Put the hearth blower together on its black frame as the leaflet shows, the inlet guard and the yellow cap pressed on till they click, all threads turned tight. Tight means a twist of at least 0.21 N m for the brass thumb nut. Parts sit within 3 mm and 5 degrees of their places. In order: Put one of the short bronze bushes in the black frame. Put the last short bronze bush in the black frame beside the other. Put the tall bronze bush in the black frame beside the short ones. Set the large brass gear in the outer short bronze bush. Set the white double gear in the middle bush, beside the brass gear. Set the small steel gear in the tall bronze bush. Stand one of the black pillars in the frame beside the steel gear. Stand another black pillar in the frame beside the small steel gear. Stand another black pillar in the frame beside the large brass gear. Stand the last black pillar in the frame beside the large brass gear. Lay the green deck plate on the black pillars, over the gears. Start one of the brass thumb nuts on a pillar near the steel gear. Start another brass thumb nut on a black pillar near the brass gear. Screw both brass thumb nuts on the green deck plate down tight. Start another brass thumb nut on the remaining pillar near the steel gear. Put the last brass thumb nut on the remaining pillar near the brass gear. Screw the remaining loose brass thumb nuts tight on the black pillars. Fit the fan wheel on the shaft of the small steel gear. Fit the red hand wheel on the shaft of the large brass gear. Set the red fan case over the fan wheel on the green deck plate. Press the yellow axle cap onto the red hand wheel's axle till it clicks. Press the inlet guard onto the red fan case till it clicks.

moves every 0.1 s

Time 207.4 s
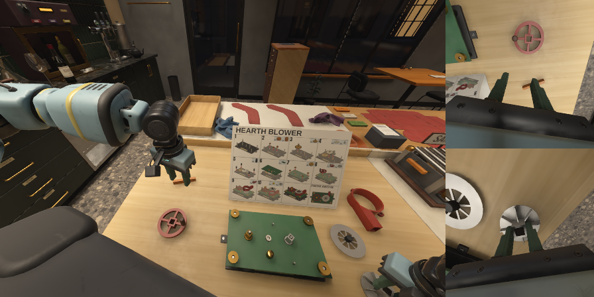C542 R605637261500600500563500422025e635566192 L465599321500600500409500542044e391529308

hold
hold
R500490500 L498504497500494500540
R498479501 L495509494500488500540
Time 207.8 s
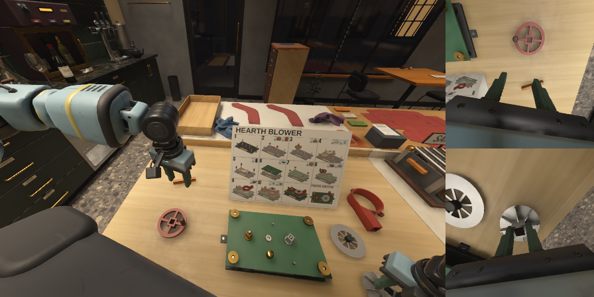C542 R605634261500600500563500422024e635565192 L465600320500600500407500536058e391529308

R491468504 L493512492500484500540
R482462508 L493513492500483500540
R471467514 L493513492500482500530
R461477519e496507539 L492513492501482500500
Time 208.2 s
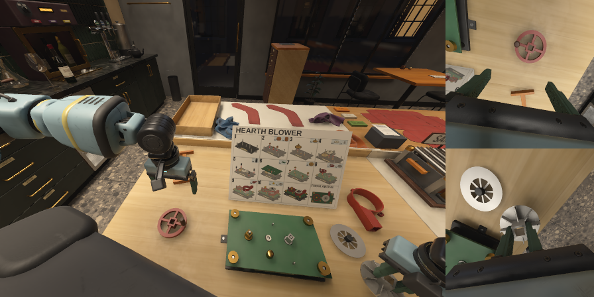C542 R595621266500600500563500422024e635564197 L462606317500600500401500511110e388532307

R455487522e493511547 L492513491501482500500
R454491522 L493513491500482500500e495504497
R454493522 L493514492500482500500
R454493523 L493513492500483500500
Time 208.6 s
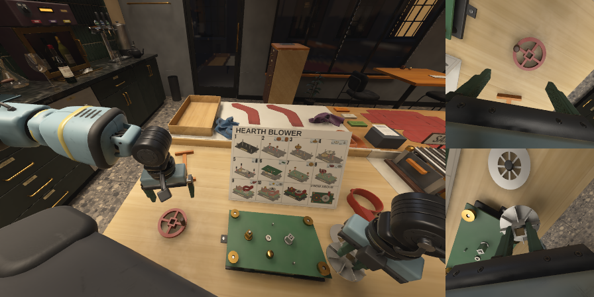C542 R576617276500600500563500422024e631569218 L459612313500600500401500484110e386535306

R453495522500499501500 L492514491500482500500
R453493522 L493513491500482500500
R454493522e474499547 L493513491500483500500
R458494520e475491543 L493513492500483500500
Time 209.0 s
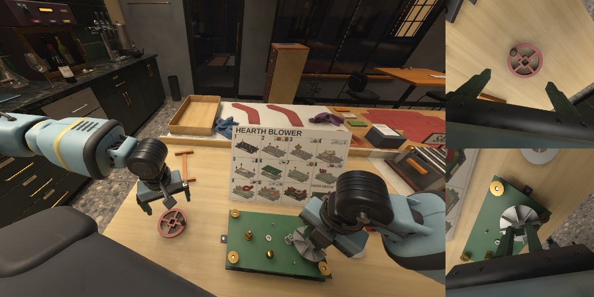C542 R556614285500600500564500423024e620572239 L456617309499600500409500459110e383538304

R468497515e480494530 L494513493500485499500
R480501509 L496512495501489499500
R492503504 L498508497
R498501501
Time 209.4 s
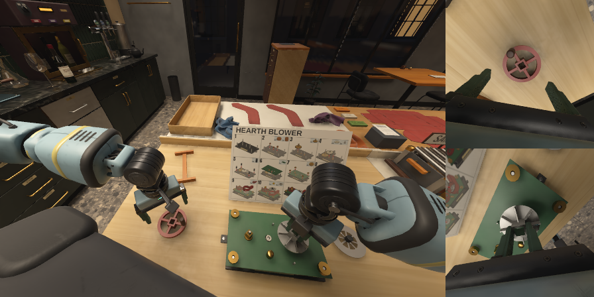C542 R549614288500600500564500423024e613571248 L454621307500600501415501447110e381541303

hold
L500500500
R500501500 L500501499
R500505500 L501507495
R501509501500500499500 L502514492499501501500
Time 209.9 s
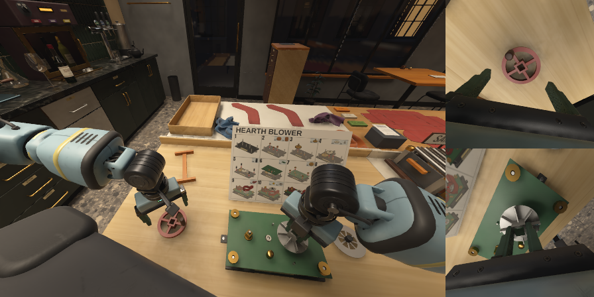C542 R549615288500600500564500423024e613571247 L454623306500600500415500448110e382541303

R501510501 L501520494
R500510501 L500525498e503514504
R499512500 L500527500
R500514499 L500526501
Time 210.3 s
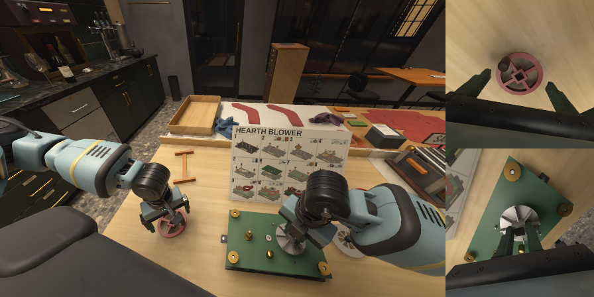C542 R549620288500600500564500423024e613574247 L455634305499600500414499448110e384547305

R500513500 L500522501
R500510500 L500516500
R500505500 L500508500
L500503500
